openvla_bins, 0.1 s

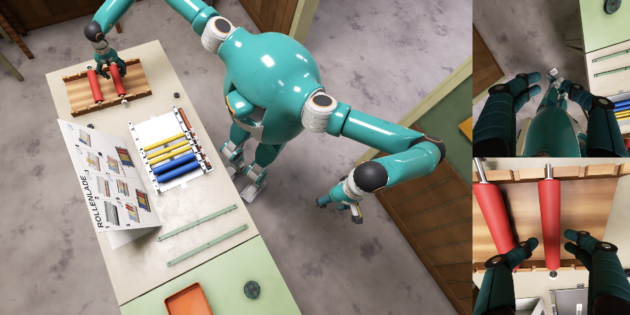R -537 -366 1304, -6 41 91, 92 -34 22, 41, tips 0 -29 146, 12 28 147, -12 29 147. L 284 139 877, -7 41 91, -99 7 -11, 32, tips 0 25 145, 12 -24 147, -12 -24 147. Base. Camera 1147, 7 -41 -91

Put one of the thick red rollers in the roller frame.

128 128 128 128 128 128 82 128 128 128 128 128 128 128 128 128 128 128 128 128 128 128 64 128 128 128 128 128 128 128 128 128 128 128 128
